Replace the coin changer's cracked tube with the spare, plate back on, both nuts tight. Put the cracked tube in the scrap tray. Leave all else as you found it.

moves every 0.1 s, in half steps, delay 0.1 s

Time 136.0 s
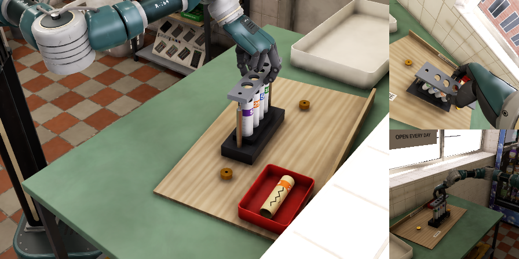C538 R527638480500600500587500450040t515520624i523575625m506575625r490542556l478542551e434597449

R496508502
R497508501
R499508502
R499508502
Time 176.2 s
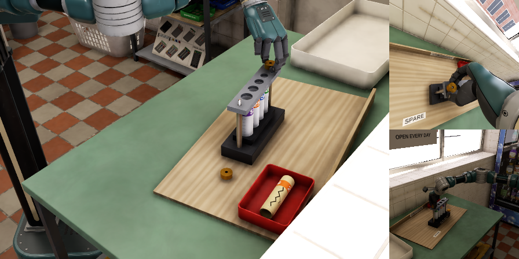C538 R538641498500600500561500421030t514523624i524568625m506569626r490543557l478542551e451593469

R498500503502380501500r500499506l500499503
R498500503502382501500l500500502e451506439
R499500502503392499500l500500502
R499498502503402499500r500500502e478506476
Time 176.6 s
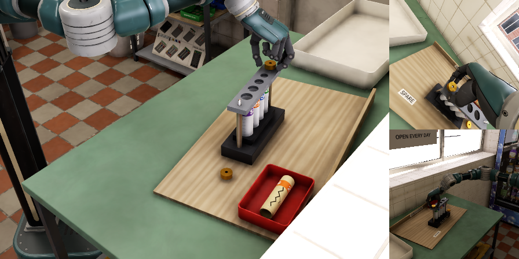C538 R537642498499600499600501490033t514522624i524570625m506570626r490541563l478540555e441594456

R501496503503408499500t501504500i499497500m500496500r500499503l501499504
R499496504503410499500t501505500i499495500m500494500
R498500503503410499500t500505500i500495500
R498500503503414499500t500504500i500496500m500496500
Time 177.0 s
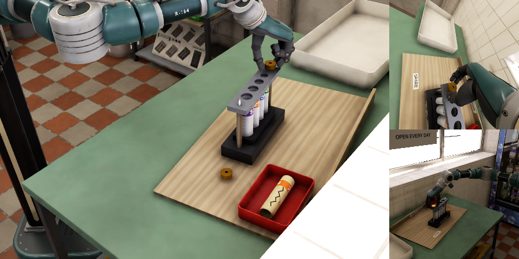C538 R537641498500600499590501544027t515525624i523567625m506567626r490540566l479539559e441596455

R498500503502422501500t500501500i500499500m500498499
R498498503500452500500t500508498i499497499m500496498r500500499l500500499
R496498502500502500500t501514496i499494498m500494497r500500497l500500497e498494499
R494498501498548499500t500513496i500495498m500495498l501500497
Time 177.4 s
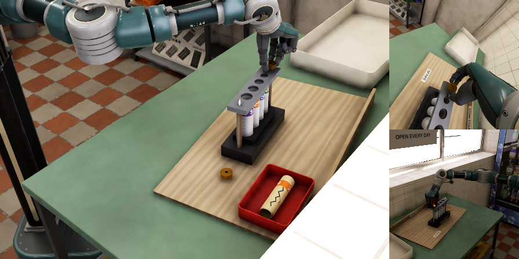C538 R538641498499600500558500582022t516526625i523564625m506564625r490540566l479539559e446599462

R496496502498576499500t500513497r500500497l501501497
R499496502498588499500t501513497i499495499m499493498r500500497l501501497
R499496502498590499500t503514496i499494498m499492497r500500497
R499498502498590499500t503515496r500500497l500500498
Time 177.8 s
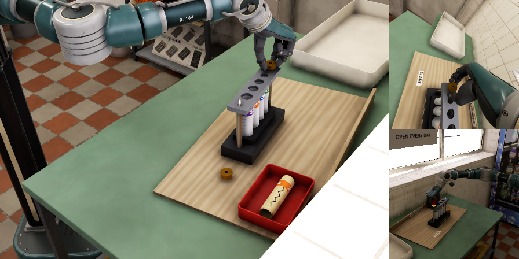C538 R537641498499600500587501550020t514529624i524563625m506565625r490540562l479540555e441596456

R499498502498592499500t502516495i499492498m500490497r500500497l500500498
R498496503498602499500l500500498
R498496503498610499500
R498496503498618499500r500501498l500501499
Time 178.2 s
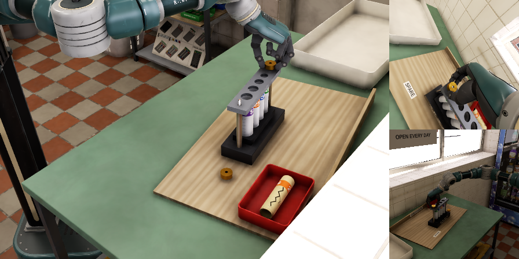C538 R537641498499600500599501488020t515529624i524563625m506564625r490540558l479540553e442592457

R496496502498620499500
R496496502498622499500t502515496m499491497l500501499e565496598
R496496502498620499500t502512497i498494498m500493497r500501500
R496496502497604501500t501505499i499498499m500497499
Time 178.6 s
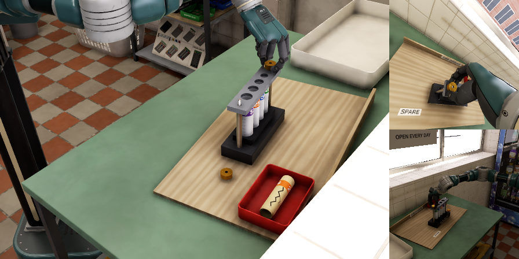C538 R538642498500600501560500420020t515529624i524563625m506564626r491541557l479541551e453592471

R495496504499578502500t500500499i500501500m500501500r500499500l500500501
R495496504500524500500t500499500i501501500m500501500r500499500
R496498502500470500500t500498500i500501500m500501500
R496500499500422500500t500497500i500501500m500501499e467492426
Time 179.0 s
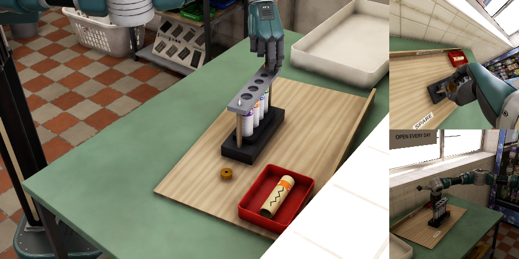C538 R538641498500600500512500401023t515528624i524566625m506567626r491540557l478541552e460593486

R497500501502394501500t500496500i500505500m500505499r500500501l500499501
R497500501502382501500r500499502l501498504
R499500502502378501500m500503500r499501505l500499503e439506410
R498500503502380501500i499501500r500500504l500500502
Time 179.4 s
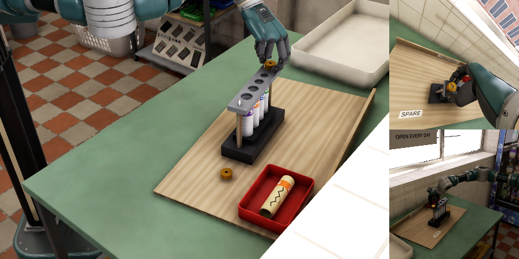C538 R537641498500600500576500435032t515524624i525570625m506571625r491540559l479539554e448592464

R498498503502382501500r500499503l500500502
R498500503503392499500r500500502e462504456
R499500502503402499500r500500502l500500502
R499496502503408499500t500502500i500497500m500497500r500501503l501500503
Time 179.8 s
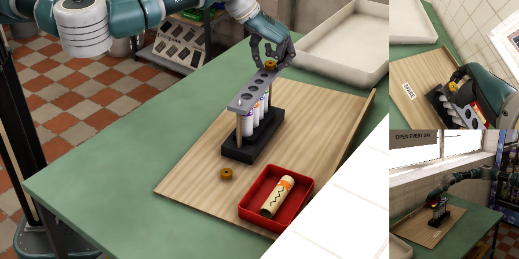C538 R537642498499600500600501507033t515523624i524571625m506571625r490540563l478539557e441593455

R499500502503408499500t500504500i500495500m500495500
R499498502503410499500i500495500m500495500
R498498503503414499500t500503500i500495500m500495500
R498498503501422498500t500503500i500497500
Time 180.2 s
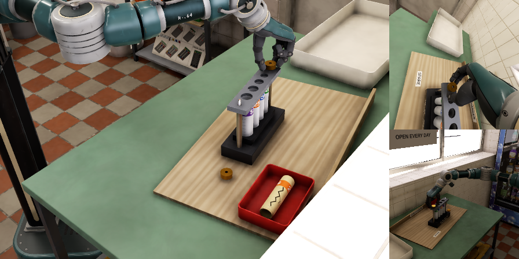C538 R537641498499600500582501557025t515526624i524566625m506567625r490540566l479539559e442596457

R497498505501440498500t500499500i500499500m500499500
R495498504501468498500t500505499i500497499m500498499l500500499
R496498502t500513497i499494498m500495498r500500497l500500497
Rt501515496i499494498m500494497
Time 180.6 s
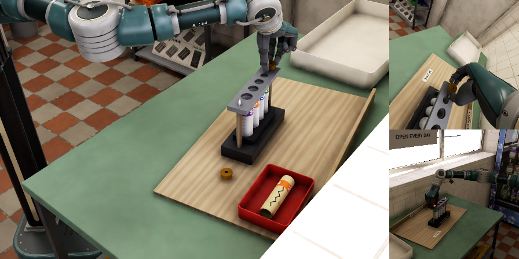C538 R537641498500600500552500585023t516526624i524564625m506565625r490540566l479539559e447599463

Rt500510498i499496499m500495498r500500497l501500497
R499498502499502502500t500510498i499495499m499493498r500500497
R499498502497522501500l500500498e493492488
R499500502498548499500t500511497m500494498r499500497l500500498
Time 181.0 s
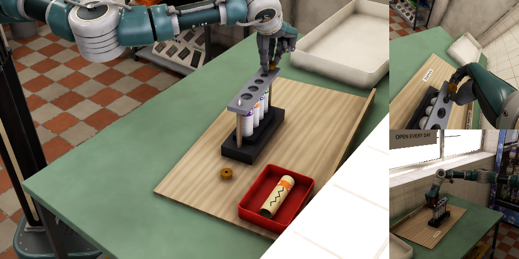C538 R537641498500600501552500585021t516528624i523563625m506564625r491540562l479539556e447599463

R497498501498572499500
R500500500498584499500t500514496i499495498r500501497l500501498
R500500500498588499500t500510498l500501498e479474477
R499500502498590499500r500501498l500501498
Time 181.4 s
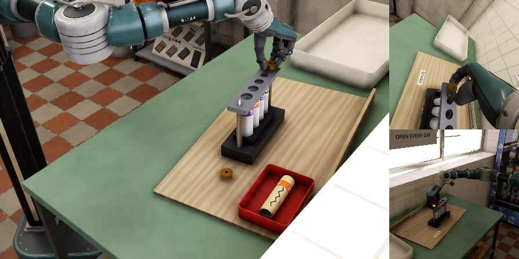C538 R537641498500600500583501556020t516528624i523563625m507564625r490540559l479540553e442596456

R500498500500590500500t500513496m499493497r499501498
R500498500498596499500t500515496i499493498m499492497l500501499
R498498499498604499500t501516495r500502499
R498498499498610499500t500512497i499495499m500494498
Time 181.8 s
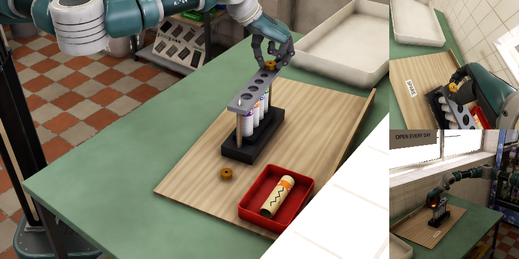C538 R538641499499600500599501489020t516528624i523562625m506564625r490542556l478541551e443591458

R498498499498616499500t500510497
R498498499498620499500e562494588
R497498501498622499500
R496496502498614499500t500507499i500497499m500497499
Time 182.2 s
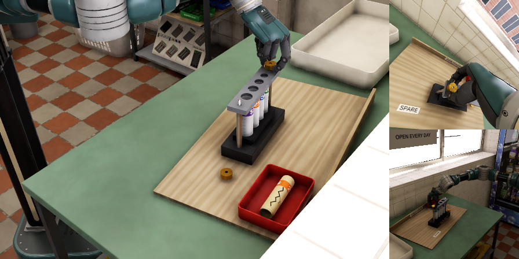C538 R538642498500600501569501428021t516527624i523562625m506564625r490543556l478542551e451590469

R496498502497594501500t500502500i501500500m500499500
R493496503497556501500t501500500i500501500m500501500
R492498504498502499500t501499500i499502500m500502500
R493498503500450500500t501498500i499503500e480492451
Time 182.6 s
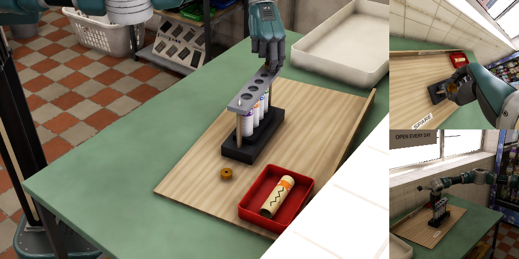C538 R538642498500600500512500401023t515526624i524563625m506565626r490543556l478542551e460592486

R494498501502408501500t500497500i500502500m500502500
R496498502502388501500t500496500i500503500m500503500
R496500502502380501500t500498500i500503500m500504500e441500404
R498500503502378501500i500503500r500498502l500499502
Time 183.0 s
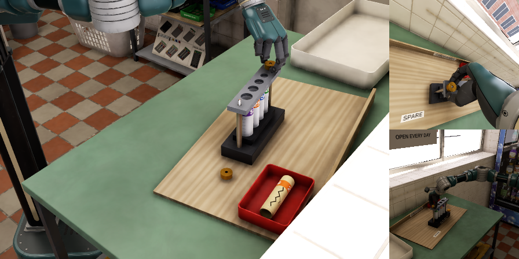C538 R537641498499600500559500419029t516524624i524567625m506568626r490543556l478542551e453590471

R498500503503378499500i500502500r500499504l500499503
R499498504503382499500t499500500r500497504l501497504
R499498502503392499500i500501500r500499505l501499505
R501496503503402499500i500499500m500499500r500499505l501499504e483506482
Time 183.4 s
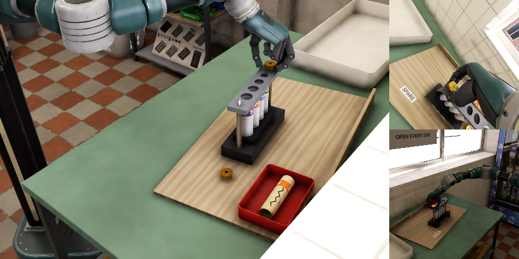C538 R537642498499600499600501498033t515523624i523570625m506571626r490540560l478539555e441593456

R499498502504410498500t500505500i500495500m500494500r500500505l500500504
R501496503504412498500
R498500503503414499500t500505500i500495500m500494500
R498498503501418498500t500504500m500499499
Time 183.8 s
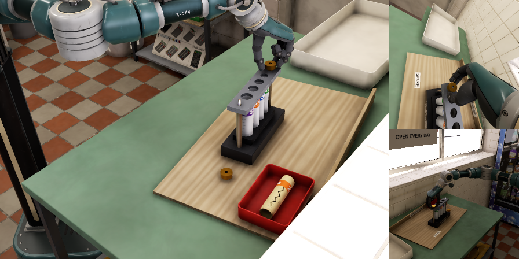C538 R537641498499600500586500550025t515526624i524566625m506566626r490540566l479539559e441595456

R495498504501430498500t500505499m500497499
R496498502500472500500t500512497i499496499m500495498r500500497l501500498
R499500502498524499500t500517495i499493498m500492497e492490487
R499498502498562499500r500500497l501500497
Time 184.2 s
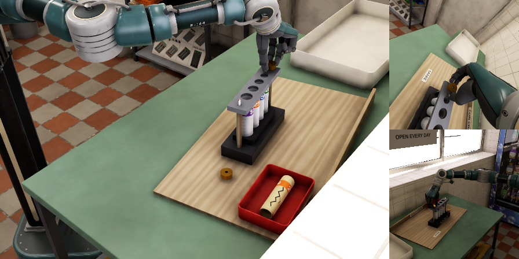C538 R537641498500600501557500582022t516527625i523564625m506564625r490540565l479539559e446598462

R497498501498580499500t500518495i499493498m499491497r500500497
R499498502498586499500r500500497l501500497
R499498502498588499500t500514496i499494498m499492497r500500497
R500498500498588499500t500512497i499496499m500493498r500500497l500500498
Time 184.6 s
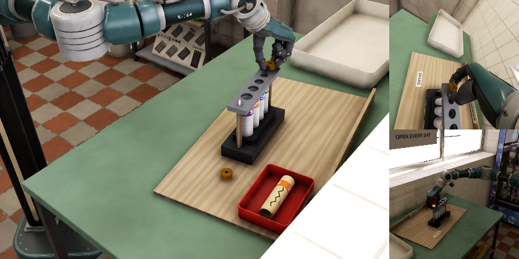C538 R537641498500600500589500546020t515528624i523563625m506564625r490540561l479539556e441594455

R498498499498590499500l500500498
R497498501498598499500t500510497i500497499m500494498r499501498l500501498
R497498501498608499500t500509498
R497498501498616499500t500508498r500501499l500501499
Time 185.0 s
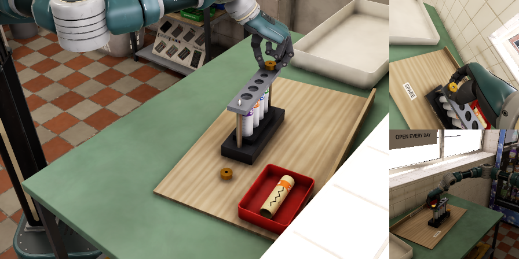C538 R537642499500600500599500485021t515528624i524563625m506565626r490540558l479539553e442590457

R497498501498620499500i499497499r500501499l500501499e559496582
R496498499498622499500t502509498
R496496502498614499500t503508498m500495498e560498606
R497498505499584502500t502503500i500499500m500499500
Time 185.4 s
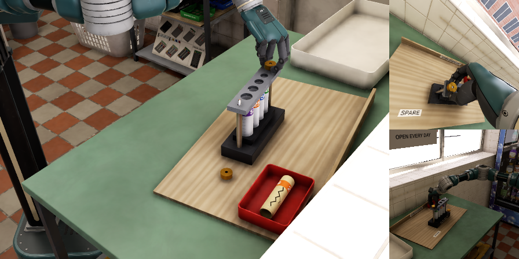C538 R537642498500600500549500413020t511528624i524564625m506563625r490541557l478541552e456589477

R498496506500548500500t502500500i501500500m500503501l500499500
R498498503500526500500t503498500i500501500m500504501
R496498502500522500500t502498500m500503500
R496498502500522500500t501497500i500502500m500503500
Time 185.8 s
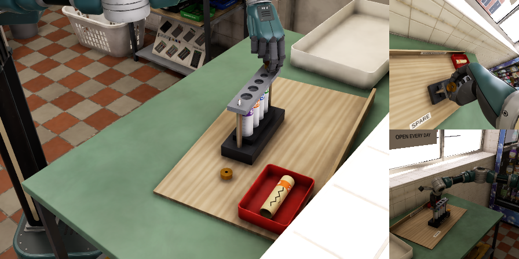C538 R537642498500600500519500402023t512527624i525565625m506566626r490541557l478540552e459590483

R497498505500516500500t501496500i500505500m500505500r500499502l501500501
R498498503500488500500t501497500i499506500r500498503l501499503
R499498502500452500500i499504500m500502499r500499506
R497498498500416500500t501500500i499501500r500500504l500499505
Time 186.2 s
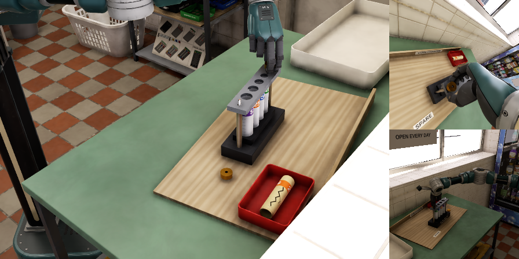C538 R538642499500600500512500401032t514523624i524570625m506571626r490540559l479540553e460590486

R496500499502394501500r500500503l500500504e449492402
R497500501502382501500t501500500r500500502
R498498503502380501500r500500502l501500502
R498500503502380501500r500500502l500500502e442512424
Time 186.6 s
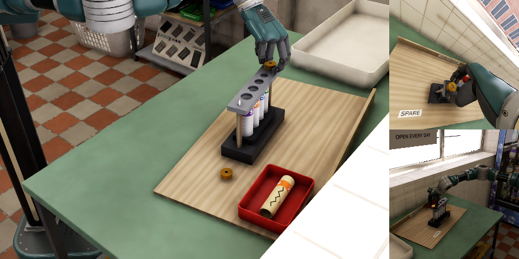C538 R537642498499600500570501429033t514523624i523571625m506571625r490540563l478539558e451589468

R498500503503384499500l500500501
R499498502503394499500r500500501
R499500502503404499500
R501498503503412499500t500503500i500497500m500497500e492510490
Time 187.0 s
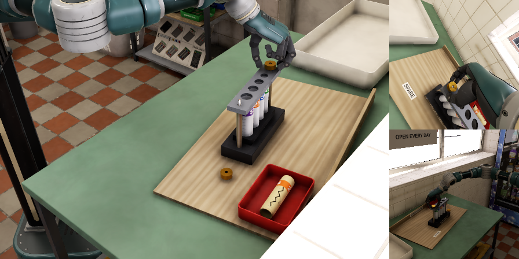C538 R537641498499600499600501508033t515523624i523571625m506571625r490540565l479539559e441592455

R498500503503414499500t500504500i500495500m500495500
R498496503501414498500t500504500i500495500
R498498503503414499500t500504500i500495500m500495500
R498498503503422499500t500504500
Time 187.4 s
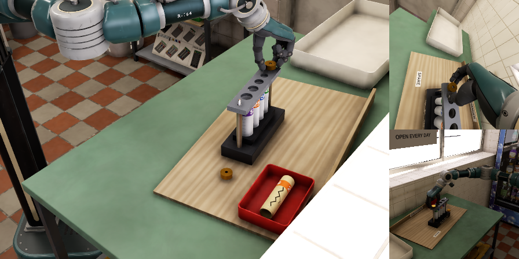C538 R537641498500600500578500562025t515526624i523566625m506567625r490540566l479539559e443596458

R498500503501438498500t500503499i500499499m500499499
R495498504500466500500t500509497i500496498m500498498r500501498l500501498
R496498502500488500500t500516495i499494498m500495498r500500497l501500497
Rr500500497l501501497
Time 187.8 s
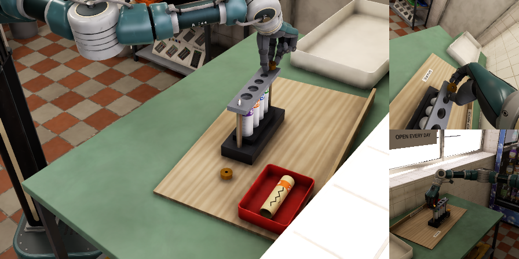C538 R537641498500600501552500586021t516528624i524563625m506565624r490540564l478539558e447598463

R498498503t499514497r500500497l501501497
R498498503498502499500t499515496i499493498m500493498r500500497
R498498503498520499500r500500497l500500498
R499498502497546501500r500500497l500500498e478486471
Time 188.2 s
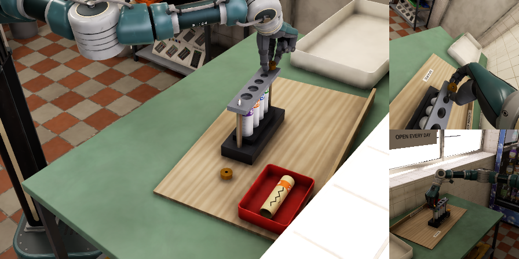C538 R537641498500600500553500585020t516528624i523563625m507564625r491540560l479540555e446598462

R499498502497568501500i499495499m499494498l500500498
R500498500498580499500t500511497i500497499m499495498r499501498l500501498
R502498501499586497500t503510497l500501498
R502498501499588497500t505512497r500501499
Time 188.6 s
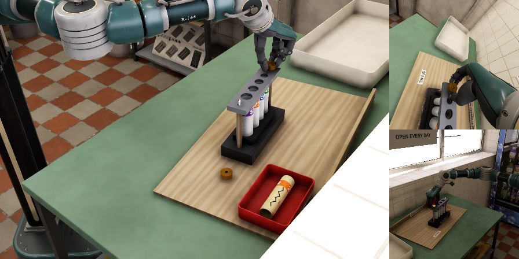C538 R537641498499600500581501558020t512529624i524563625m506565625r490540558l479541552e442594456

R501498503498588499500t506514497i498495499m500494498r500501499l500501499
R499498502500582500500t507516496m500493497
R499498504500564500500t508515496i498493498r500501499
R498498503498548499500t510515496i498492498r500502499
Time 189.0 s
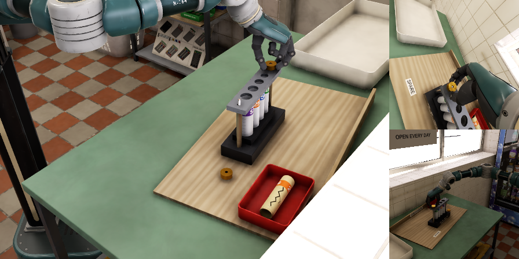C538 R538642498500600500600500504019t510529623i524564625m506564625r490542557l478542551e441590456

R497498501500490500500
hold
hold
hold
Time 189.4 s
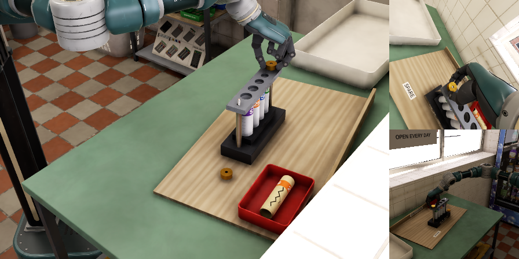C538 R538641498500600501600500499020t514529624i524564626m506564624r490543556l478542551e441590456

hold
R498498503500502500500t504510497i499494498m500496498
Rt501503500i500498500m500499500
Rt500499500i500501500m500501500
R496498502t500499500i500502500m500501500
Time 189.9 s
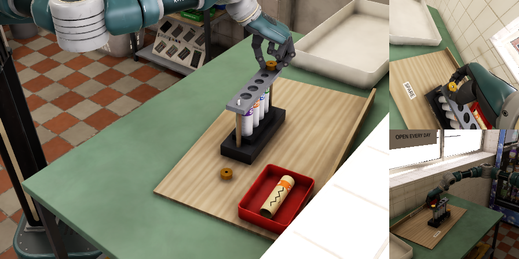C538 R538641498500600501600500498021t514528624i524564626m506565624r490543556l478542551e441590456

R496490502t501498500i500502500m500502500
R497478501t501498500i500502500m500502500
R493462496t501494500i499507500m500506500r500499502l500499501
R490454486r500498504l501498503
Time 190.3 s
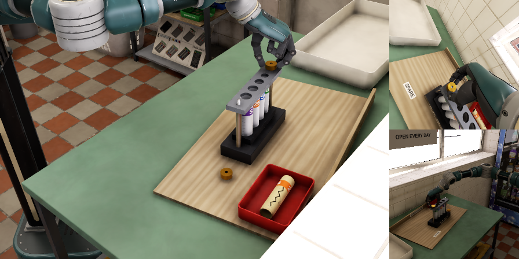C538 R538639498500600500600500498027t514526624i524567626m506568625r490543556l478542551e441589456

R479450467500498500500r500497505l501498506
R467454448500496500500t500498500r500499506l500500504e464486467
R456458425500496500500r500499504l500499502e444484454
R451462415500494500500m500501500r500500504l500500502
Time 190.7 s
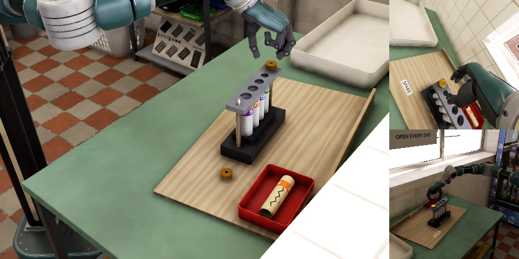C538 R534631492500600500600500499037t515521624i523573626m506573625r490540562l479540556e436587452

R447470410500494500500
R447472410500494500500l500500502
R447476410499494502500
R448478411499494502500
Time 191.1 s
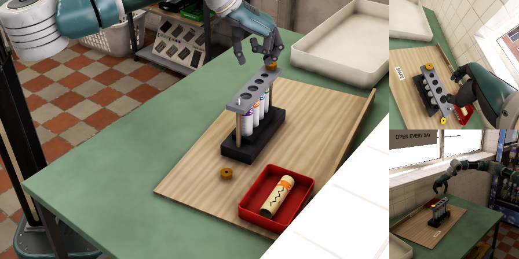C538 R523624471501600500600499504038t515521624i523573626m506573625r490540565l478540558e420586440

R453484422l501500501
R458490432500496500500
R466506446500496500500
R472524455500496500500
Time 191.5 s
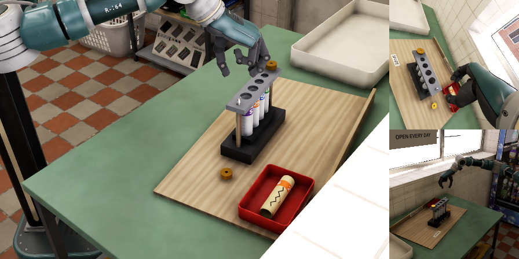C538 R514621455500600500600500507038t515520624i523573626m506573625r490540566l479540559e410588435

R478550464500496500500
R481574471500496500500
R485594478500496500500
R488602485500494500500e488516497
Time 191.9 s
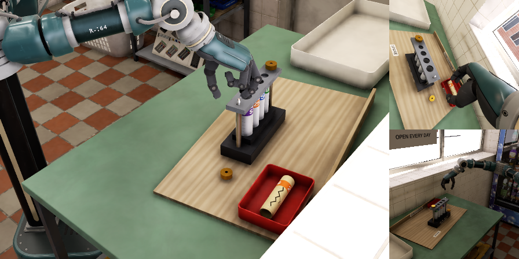C538 R511631449500600500600500509038t515520624i523573626m506573625r490540566l479540559e406591434

R489608491500494500500e497516498
R490608493500494500500e503516499
R492602497498494499500
R496590499498496499500
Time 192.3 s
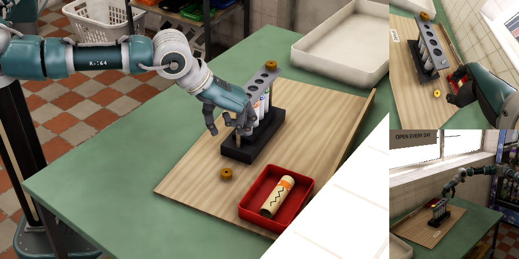C538 R509655446500600500599500514038t515520624i523573626m506574625r490540566l479540559e405595433

R496576502
R496560502500498500500
R497540501
R499524502
